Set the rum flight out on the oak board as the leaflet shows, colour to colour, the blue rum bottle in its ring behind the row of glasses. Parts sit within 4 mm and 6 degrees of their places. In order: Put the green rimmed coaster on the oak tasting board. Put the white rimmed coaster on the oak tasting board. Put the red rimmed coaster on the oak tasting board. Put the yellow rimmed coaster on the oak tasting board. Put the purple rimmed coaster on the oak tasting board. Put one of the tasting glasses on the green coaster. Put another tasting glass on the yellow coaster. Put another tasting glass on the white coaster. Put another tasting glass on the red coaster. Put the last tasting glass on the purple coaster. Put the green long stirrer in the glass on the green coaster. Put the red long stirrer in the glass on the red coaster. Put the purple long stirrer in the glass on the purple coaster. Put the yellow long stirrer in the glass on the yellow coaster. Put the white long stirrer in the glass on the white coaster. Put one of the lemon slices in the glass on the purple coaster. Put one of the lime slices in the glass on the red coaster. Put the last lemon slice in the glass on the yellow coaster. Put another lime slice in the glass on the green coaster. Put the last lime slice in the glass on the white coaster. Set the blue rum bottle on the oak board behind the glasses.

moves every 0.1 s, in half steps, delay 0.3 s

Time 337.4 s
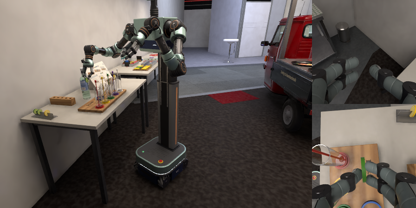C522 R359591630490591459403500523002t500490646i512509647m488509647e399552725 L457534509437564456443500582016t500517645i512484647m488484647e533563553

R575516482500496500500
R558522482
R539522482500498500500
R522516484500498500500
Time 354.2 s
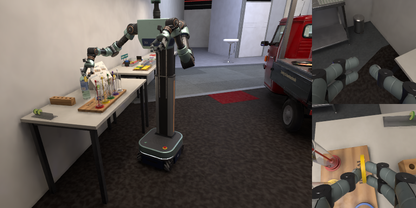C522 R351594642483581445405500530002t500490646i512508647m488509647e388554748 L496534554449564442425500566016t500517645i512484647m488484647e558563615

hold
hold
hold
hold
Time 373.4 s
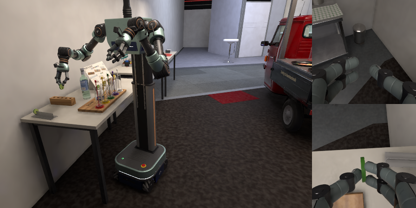C522 R328591586490591459403500523002t500490645i512508647m488509646e339553690 L446534489450564442425500566016t500517645i512484647m488484647e509563552

B441497501
B436497501
B433497500
B432497500
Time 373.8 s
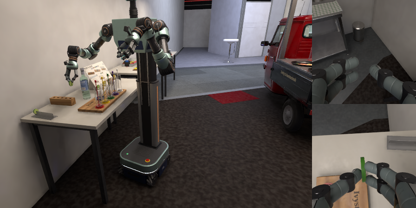C522 R338591608490591459403500523002t500490645i512508647m488509646e349553710 L456534511450564442424500566016t500517645i512484647m488484647e518563572

B431497500
B432498500
B433498500
B436497500
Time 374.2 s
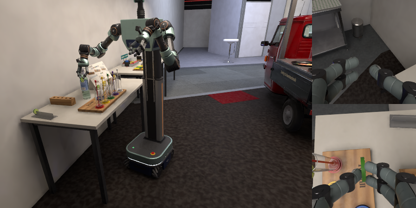C522 R351591635490590458403500523002t500490645i512508647m488509646e362554737 L469534538450564442424500565016t500517645i512484647m488484647e531563599

B439497500
B445498500
B451498500
B460498501
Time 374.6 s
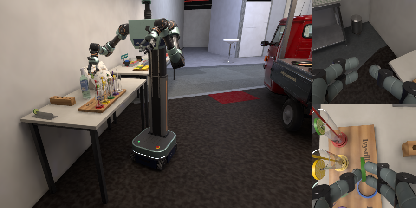C522 R363591660490590458403500523002t500490645i512508647m488509646e374554762 L481534563450564442424500565016t500517645i512484647m488484647e543563625

B468498501
B475499500
B484499500
hold
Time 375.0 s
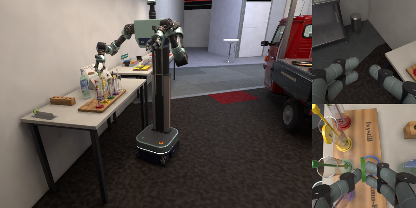C522 R371591677490590458403500523002t500490645i512508647m488509646e382554779 L489534581450564442424500565016t500517645i512484647m488484647e551563642

hold
hold
hold
hold
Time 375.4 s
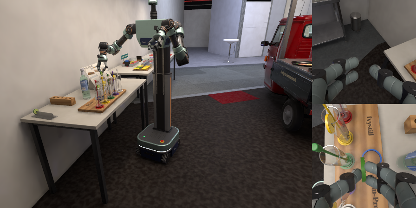C522 R372591681490590458403500523002t500490645i512508647m488509646e384554782 L491534584450564442424500565016t500517645i512484647m488484647e552563646

hold
hold
hold
hold
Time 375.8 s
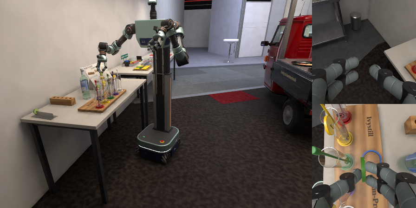C522 R372591680490590459403500522002t500490645i512508647m488509646e383554783 L491534583450564442424500565016t500517645i512484647m488484647e553563645

hold
R516498502
R535496504
R555498505500498500500
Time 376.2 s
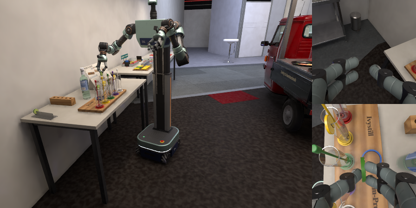C522 R372591680490590459403500523002t500490645i512508647m488509646e383554783 L491534583450564442424500565016t500517645i512484647m488484647e553563646

R566502503501496498500
R566512496
R560520488500498500500
R542520485
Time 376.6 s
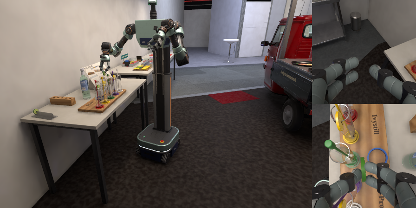C522 R382591681491591459402500521002t500490645i512508647m488509646e391563781 L491534584450564442424500565016t500517645i512484647m488484647e553563646

R521516486
R508510493
hold
hold
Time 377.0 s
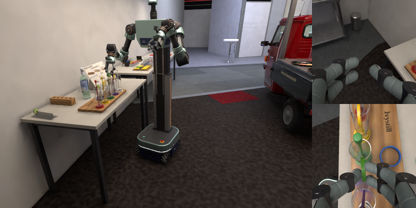C522 R392596678492591459402500520002t500490645i512508647m488509646e410576773 L491534583450564442424500565016t500517645i512484647m488484647e553563646

hold
hold
hold
R500498484499504502500
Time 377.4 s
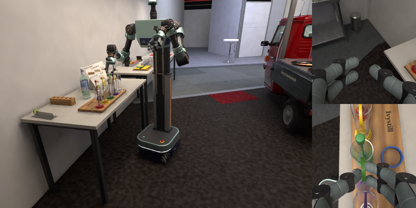C522 R392596677492591459402500520002t500490645i512508647m488509646e412577772 L491534584450564442424500565016t500517645i512484647m488484647e553563646

R497500472499506502500
R499504479
R501506493
R500508503
R501510506
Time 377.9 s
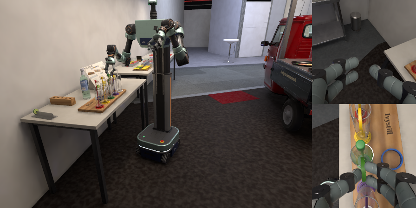C522 R391597673490590458403500523002t500490645i512508647m488509646e417580766 L491534584450564442424500565016t500517645i512484647m488484647e553563646

R499514504
R502516501
R502516501
R502516501
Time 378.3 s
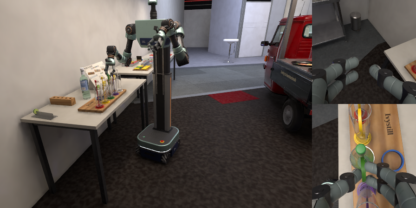C522 R391599673490590459403500523002t500490645i512508647m488509646e418580766 L491534584450564442424500565016t500517645i512484647m488484647e553563646

R500516503
R500514503
R500508503
R502502501
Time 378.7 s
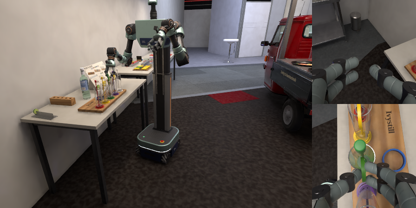C522 R391603673490590459403500523002t500490645i512508647m488509646e420581767 L491534583450564442424500565016t500517645i512484647m488484647e553563646

R502500501
hold
hold
Rt500502499i500498499m500498499
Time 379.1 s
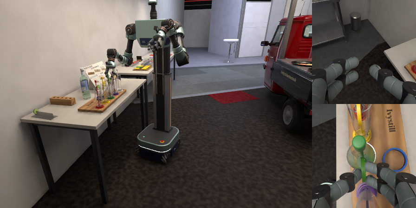C522 R391605673490590459403500523002t500490645i512508647m488509646e421581768 L491534584450564442424500565016t500517645i512484647m488484647e553563646

Rt500501500i500499500m500499500
Rt500498500i500502500m500502500
Rt500497500i500503500m500503500
Rt500496500i500504500m500504500
Rt500495500i500506500m500505500
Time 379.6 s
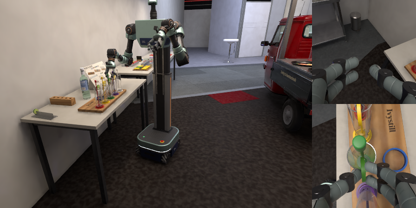C522 R391605673490590459403500523004t500488646i512509647m488509647e421581768 L491534584450564442424500565016t500517645i512484647m488484647e553563646

Rt500497500
Rt500498500m500503500
Rm500502500
hold
